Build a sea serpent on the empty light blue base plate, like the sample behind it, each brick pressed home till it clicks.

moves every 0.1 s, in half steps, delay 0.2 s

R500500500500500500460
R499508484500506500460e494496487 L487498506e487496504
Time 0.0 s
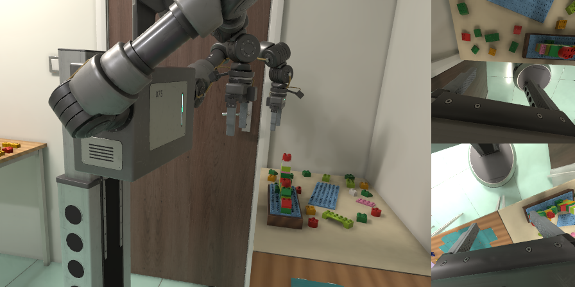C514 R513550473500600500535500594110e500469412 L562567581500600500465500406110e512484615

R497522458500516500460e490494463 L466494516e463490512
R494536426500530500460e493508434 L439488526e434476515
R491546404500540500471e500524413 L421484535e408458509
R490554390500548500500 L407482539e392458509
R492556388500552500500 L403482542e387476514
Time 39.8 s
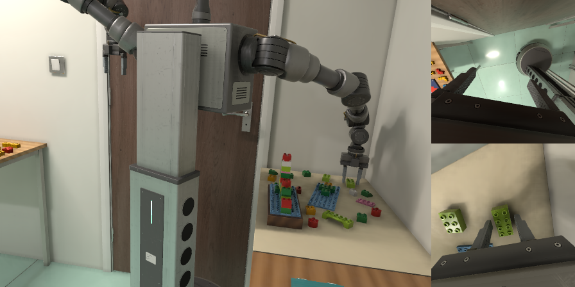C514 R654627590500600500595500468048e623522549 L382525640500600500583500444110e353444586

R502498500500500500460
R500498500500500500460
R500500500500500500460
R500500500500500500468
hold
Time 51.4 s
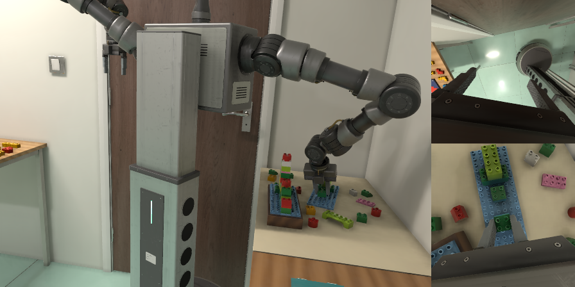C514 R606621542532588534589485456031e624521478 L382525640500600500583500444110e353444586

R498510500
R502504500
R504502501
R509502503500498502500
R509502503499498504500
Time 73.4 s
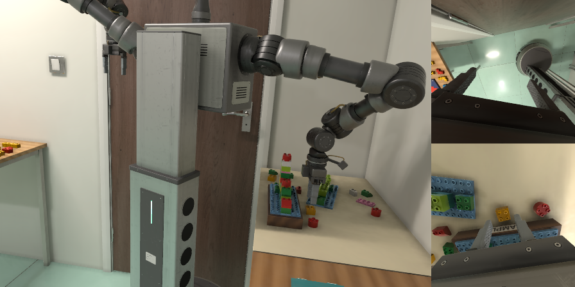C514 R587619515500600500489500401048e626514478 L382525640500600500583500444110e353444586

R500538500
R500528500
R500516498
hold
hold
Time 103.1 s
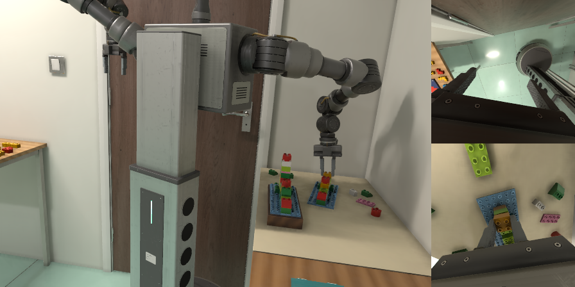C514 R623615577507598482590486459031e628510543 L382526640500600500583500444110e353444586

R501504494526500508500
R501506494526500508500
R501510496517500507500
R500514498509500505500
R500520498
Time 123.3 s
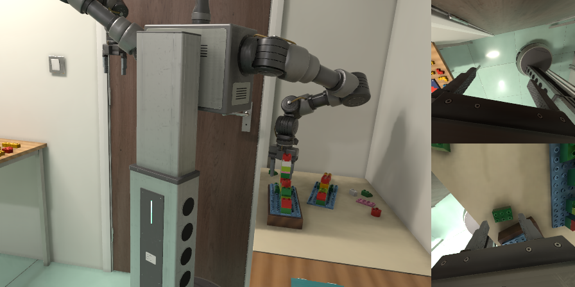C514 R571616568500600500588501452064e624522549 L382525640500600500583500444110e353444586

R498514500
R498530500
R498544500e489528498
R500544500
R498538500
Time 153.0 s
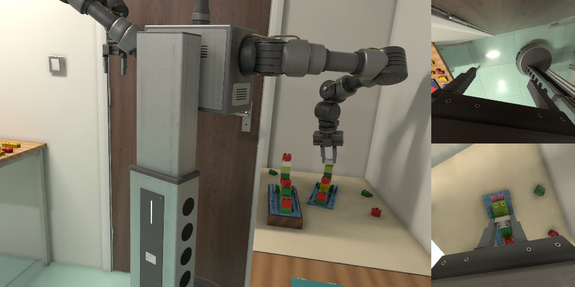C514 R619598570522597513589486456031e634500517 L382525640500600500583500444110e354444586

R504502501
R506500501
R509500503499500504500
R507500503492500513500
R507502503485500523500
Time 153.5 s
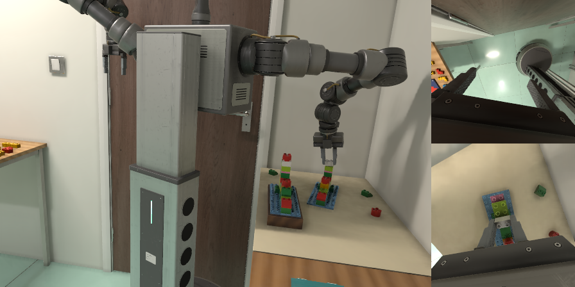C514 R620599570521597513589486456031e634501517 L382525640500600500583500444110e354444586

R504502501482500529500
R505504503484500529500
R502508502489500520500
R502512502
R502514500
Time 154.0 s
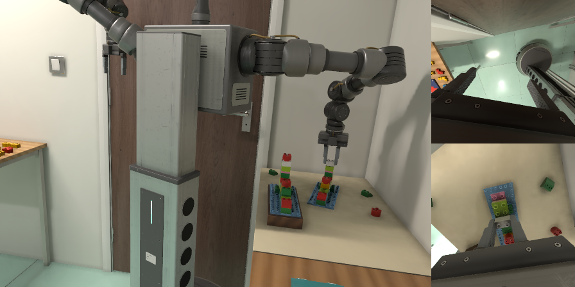C514 R621600570500600501590500457031e634500519 L382525640500600500583500444110e354444586

R502514500500500500500
hold
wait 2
R502508500
R502504500500500500511
R502502500
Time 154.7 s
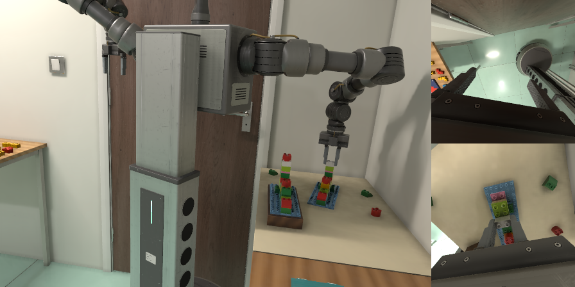C514 R621600570500600500590500457031e634500520 L382526640500600500583500444110e354444586

hold
hold
R498494498
R498470498
R506444499502504498506
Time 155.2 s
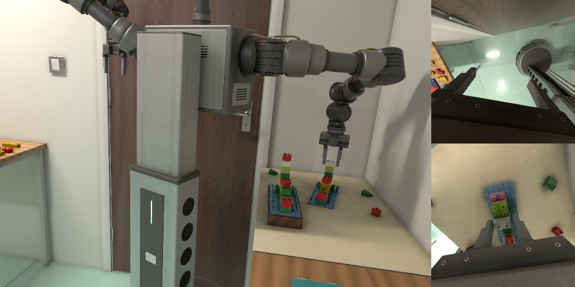C514 R621600571500600500590500457042e634500520 L382525640500600500583500444110e354444586

R538434494506520489500e500460465
R570446485509534482500
R596482478515546477500
R606520477516550475500
R602558477520552474500
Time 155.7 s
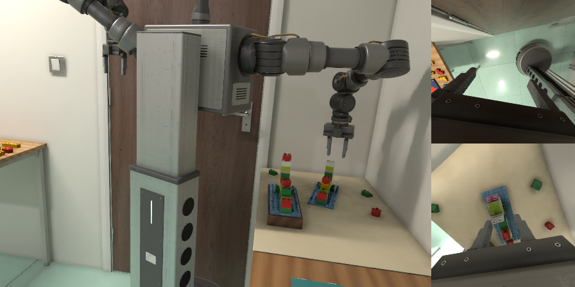C514 R630589569508600504583495444048e634494511 L382526640500600500583500444110e353444586

R592580481522550476500
R584592482524548476500
R576592484525544478500
R563580486521532482500e497542492
R551566488515522490500
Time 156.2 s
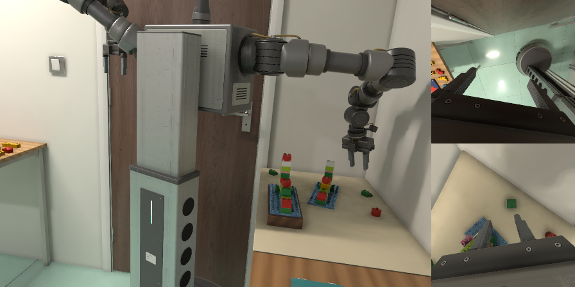C514 R654606564533593514548496413048e633505504 L382525640500600500583500444110e353444586

R530538495507510495500
R512516498504504497500
hold
hold
hold
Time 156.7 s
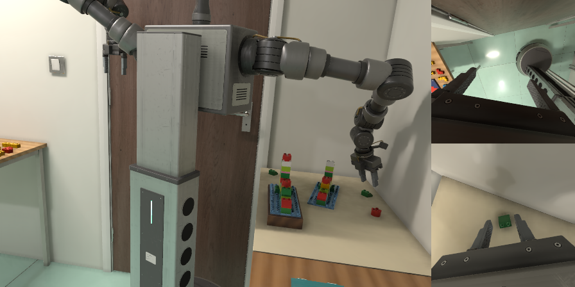C514 R661615562539591517539500408048e633510504 L382525640500600500583500444110e354444586

R500518500
R500534500
R498544500
R498542502
R498538500
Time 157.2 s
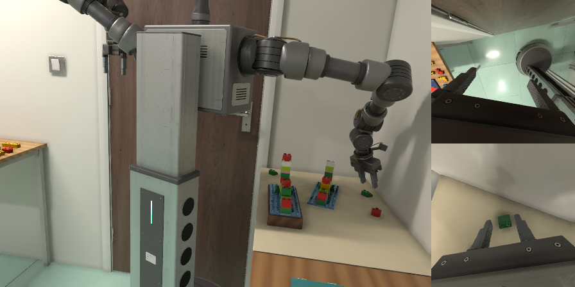C514 R661620562539591517539500408048e633513506 L382525640500600500583500444110e354444586

R500530500
R500516500
hold
hold
R500498500500500500460
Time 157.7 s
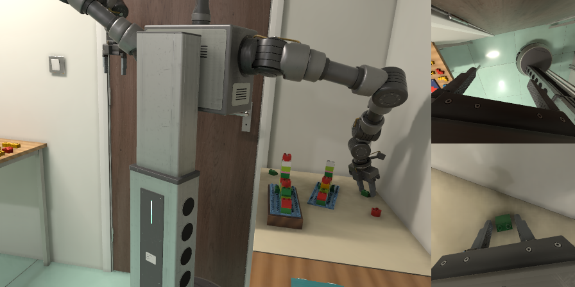C514 R661626562539591517539500408048e632516508 L382525640500600500583500444110e354444586

R500500500500500500460
R500500500500500500460
R500500500500500500460
R500500500500500500469
hold
hold
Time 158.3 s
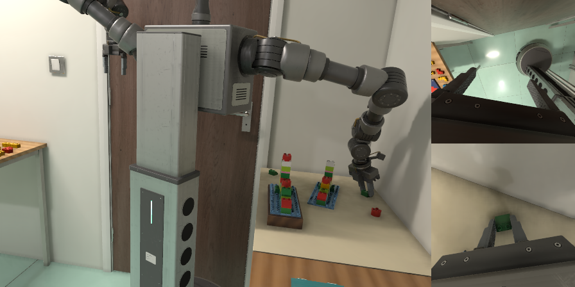C514 R661626563539590517539500408031e632516508 L382525640500600500583500444110e354444586

hold
R498472500500498500500
R494444503498496500500
R479416509494482501500
R458410515488468502500e505446481
R439408524484456501500e506446489
R428414530484450501500e503450504
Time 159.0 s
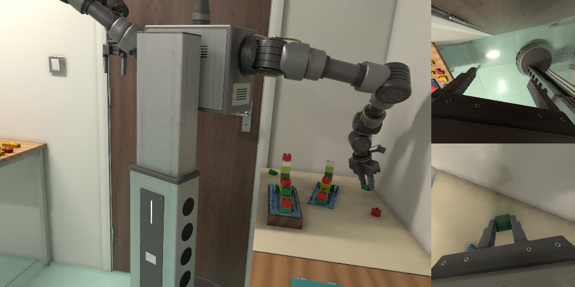C514 R658615564538591518546498411031e633509504 L382525640500600500583500444110e354444586

R420420533484448501500
R414430534484448503500
R407442537484448503500
R403458538486452500500
R412482534490464500500
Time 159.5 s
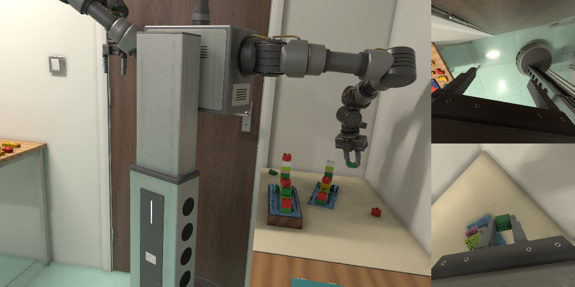C514 R640596571530593520578489438031e634498507 L382525640500600500583500444110e354444586

R430502530494476501500
R460510517
R483506507
hold
hold
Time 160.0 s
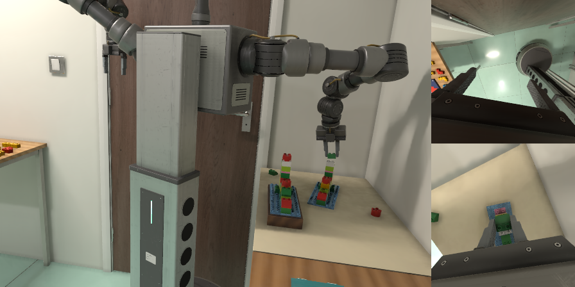C514 R623593577525595520590486458031e634498517 L382526641500600500583500444110e354444586

hold
R502508502
R502518502
R502522502
R502520500
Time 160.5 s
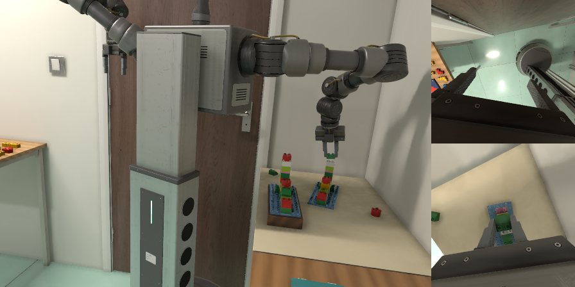C514 R623594577525595520590486458031e634499517 L382526640500600500583500444110e354445586

R500516500
R498510500
R500504498
R501502496
R503502491
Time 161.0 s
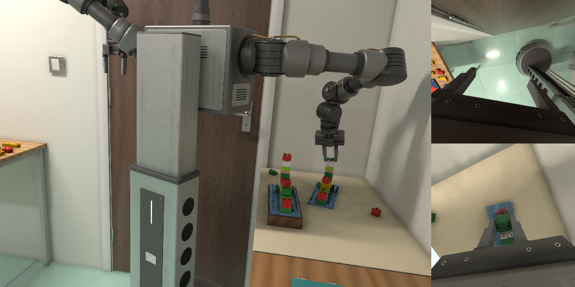C514 R623598578525595520590486458031e634501518 L382525640500600500583500444110e354445586

R503500491504500501500
R503502491511500504500e499502458
R501502494519500507500
R501504494526500508500
R501506494526500508500
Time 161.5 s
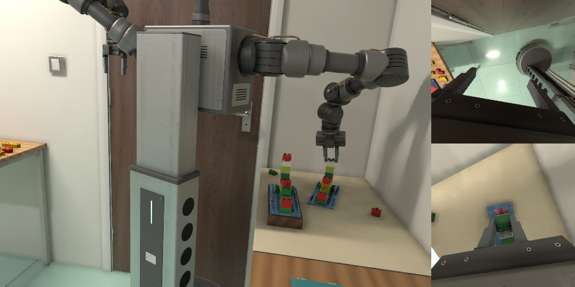C514 R624598576523594525590489457031e634501510 L382525640500600500583500444110e353444586

R503510495517500505500
R502514498509500503500
R502520498
R502524498
R502520498
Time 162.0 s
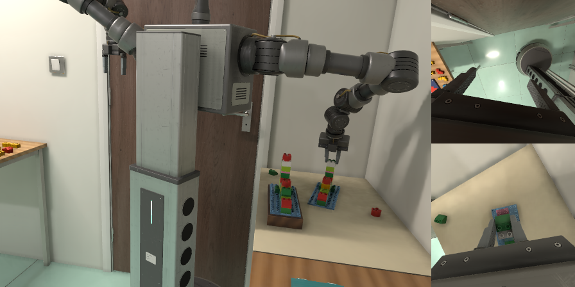C514 R624599575519590539590500456031e633505498 L382525640500600500583500444110e353444586

hold
hold
hold
R502512498
R502504498498500502511
R502502498
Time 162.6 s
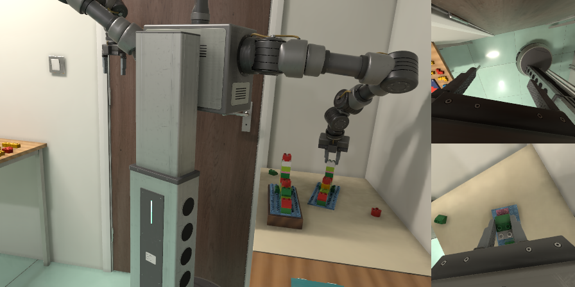C514 R624599575519590539590500456031e633505498 L382526640500600500583500444110e353444586

hold
hold
R498494500
R498470500
R495446505498502500506
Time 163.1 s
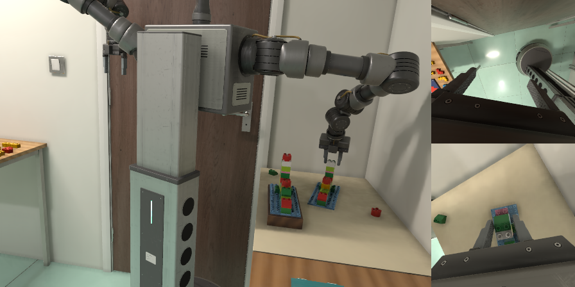C514 R624600575518590539590500456042e633504498 L382525640500600500583500444110e353444586

R471436523495506505500
R444446544489512510500e512458597
R423468563486516514500e509458642
R413488573482518515500
R409512574482518515500
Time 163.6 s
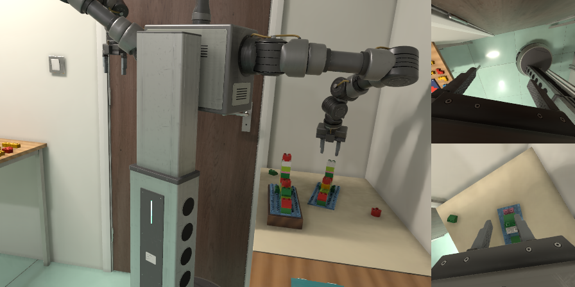C514 R617588580516593534587503452048e634497512 L382525640500600500583500444110e354444586

R408528572482520515500
R413548565482520515500
R419560562482520513500
R422570559482520513500e447542624
R424574559482520511500
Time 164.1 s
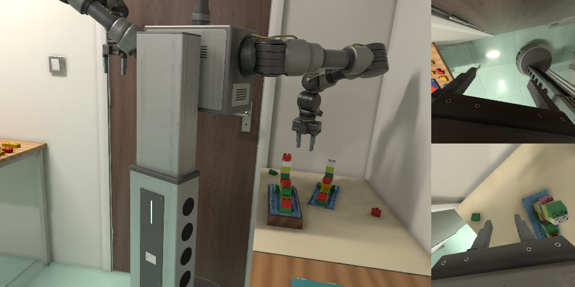C514 R596594597509598518578504438048e627499549 L382525640500600500583500444110e354444586

R426574557484518511500
R428572554485518510500
R439562546489514508500
R453548536492508503500
R473528521
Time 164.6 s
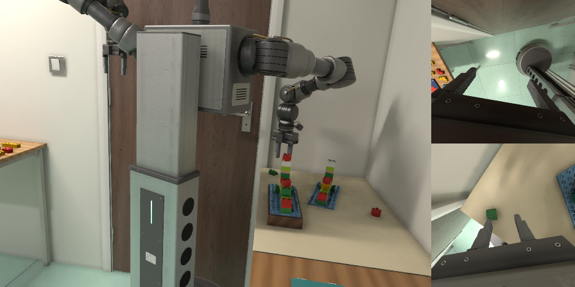C514 R578611611501600502567501425048e611512573 L382526640500600500583500444110e354444586

hold
R500500502
hold
hold
hold
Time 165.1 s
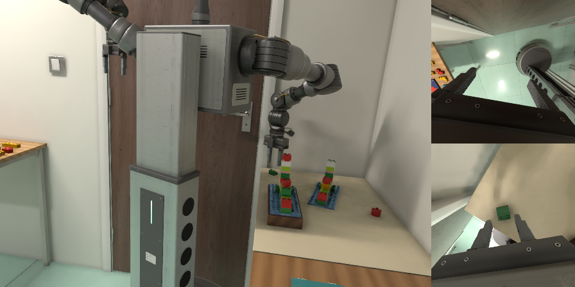C514 R573616615500600500565500424048e607515577 L382525640500600500583500444110e354444586

R502516500500502500500
R502532500500504500500
R502544500
R502544500
R502538500500502500500
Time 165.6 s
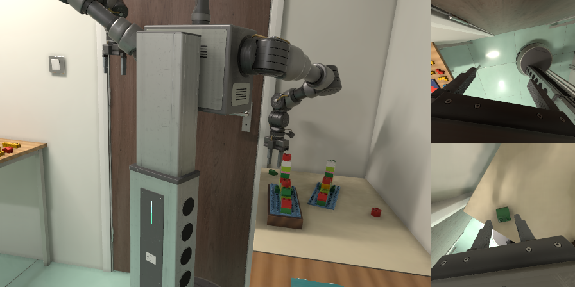C514 R573620615500600500564500423048e607519577 L382526640500600500583500444110e354444586

R500530500
R500516500
hold
hold
R500498500502500500460
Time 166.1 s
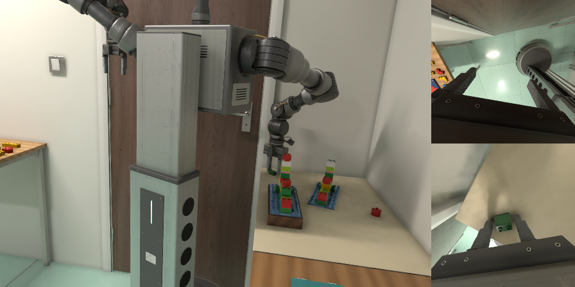C514 R573628615500600500563500422048e605523577 L382525640500600500583500444110e354444586

R500498500502500500460
R500500500500500500460
R500500500500500500460
R500500500500500500469
hold
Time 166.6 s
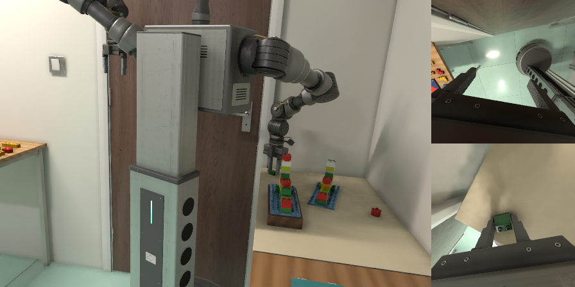C514 R573627615500600500563500422031e605523576 L382525640500600500583500444110e354444586

hold
hold
R500472498500502502500
R501442492500510502500e517460495
R502426473502530502500e533450478
R504432451502550502500
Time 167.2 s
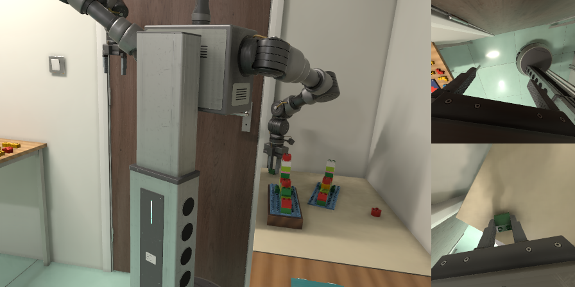C514 R573621614500600501560501420031e607520576 L382525640500600500583500444110e354444586

R506444434503560504500
R505456428503564504500
R506468426503564504500
R504472426503566504500
R505474428503564506500
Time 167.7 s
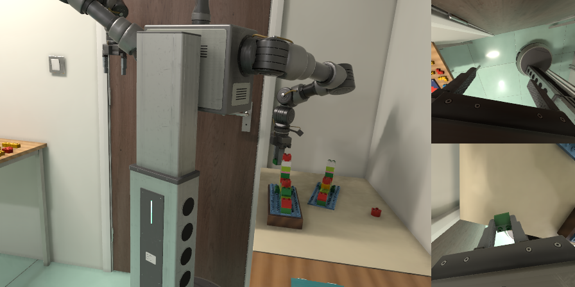C514 R574609600499600504518504402031e618514563 L382525640500600500583500444110e353444586

R505474428503564506500
R505474428503564506500e531484442
R505476430501564506500
R505476430501564508500
R507480432501564508500
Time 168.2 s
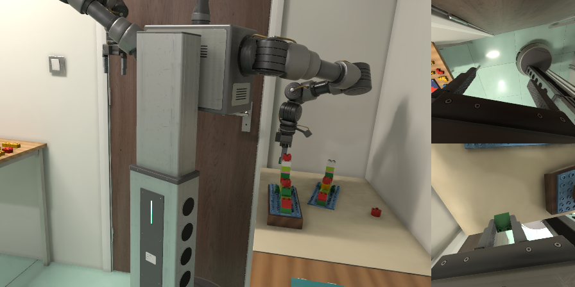C514 R576602581497600508460507409031e626511549 L382525640500600500583500444110e354444586

R509480432501562508500
R513482431501564508500
R515486431501564508500
R519490432502564510500
R525496431502564510500
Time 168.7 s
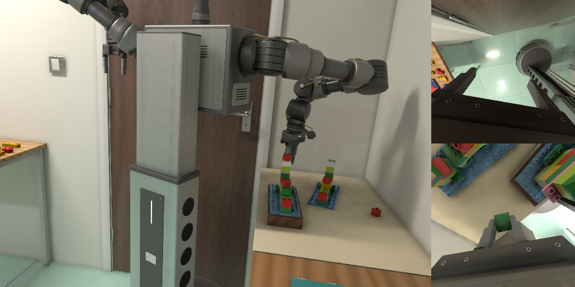C514 R578598566496599512422504438031e632510531 L382525640500600500583500444110e354444586

R534502434502564510500
R543510440502562510500
R552516447502562512500e488488366
R560524456502562512500
R565530463502562512500
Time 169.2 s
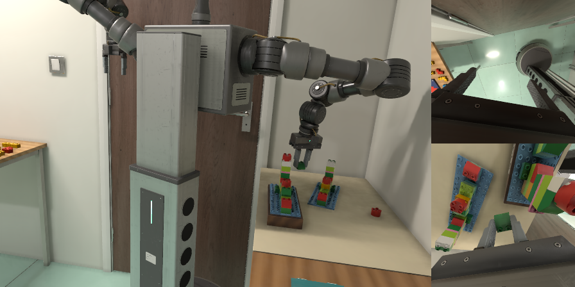C514 R587599551495599515401497487031e633509501 L382525640500600500583500444110e354444586

R570536468500562512500
R572536472500560512500
R567536477500550510500
R556530481501534506500
R535518490500518502500
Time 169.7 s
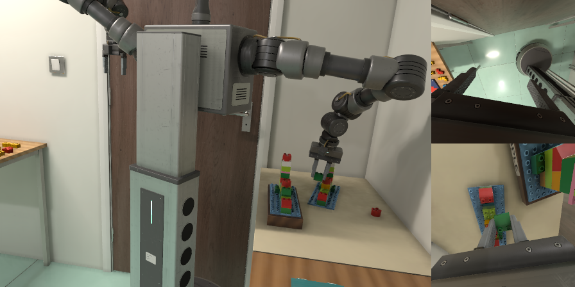C514 R604608543493598518408487536031e628508481 L382525640500600500583500444110e354444586

R515506495
hold
hold
R498500500
R498506500
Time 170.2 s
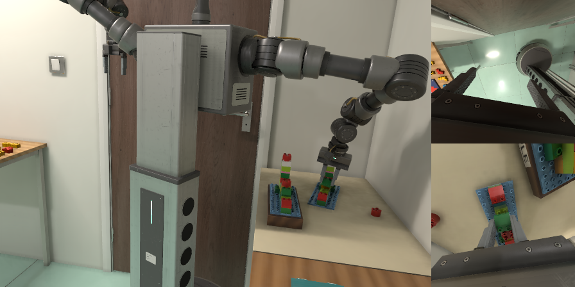C514 R608610542494598519411486543031e627508479 L382526640500600500583500444110e354444586

R498514498
R500518498
R500520498
R500518500
R500514500
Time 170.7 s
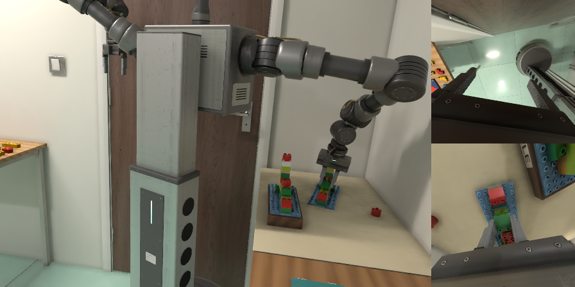C514 R608613542493598519411486543031e627509480 L382525640500600500583500444110e354444586

R498508500
R498504502
R497502505
R497502507
R497500509494500499500
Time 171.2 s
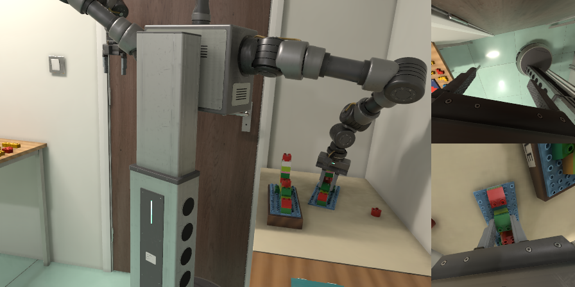C514 R608615542494598519411486543031e628510481 L382525640500600500583500444110e354444586

R499502506485500494500
R499502506476500492500
R499504504474500492500
R499508506479500493500
R500514502485500496500
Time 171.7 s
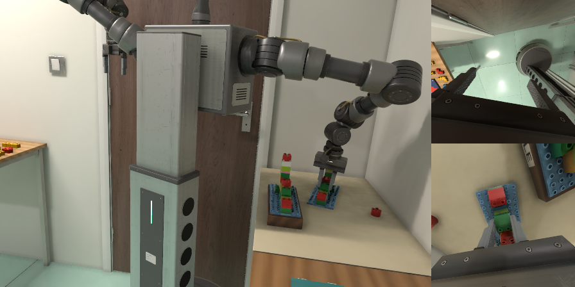C514 R607615543498600506410495544031e631512492 L382525640500600500583500444110e354444586

R500518500e505504532
R500522500e502506514
R500522498e499508508
hold
hold
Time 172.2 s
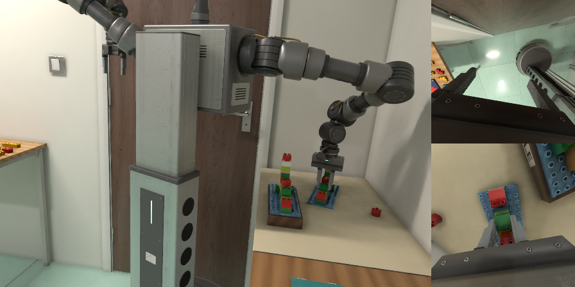C514 R607616544500600500410500544031e632512499 L381526640500600500583500444110e353444586

hold
hold
R500512498
R502506498500500500511
R500504498
R500502500
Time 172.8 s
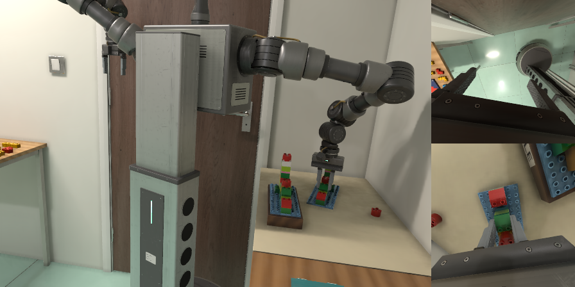C514 R607616544500600500410500544035e632512499 L382526640500600500583500444110e354445586

hold
R500492500
R500474500
R504450497500504500506
R515424490500518500500
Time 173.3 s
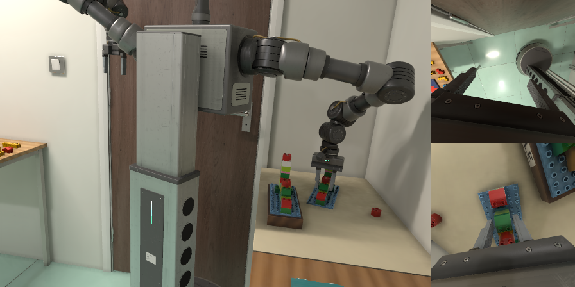C514 R607615543500600500410500544042e632512499 L382525640500600500583500444110e354444586

R531414479500534500500
R553424463500546500500
R573450450498552500500
R586488441498556500500
R588518441500558500500
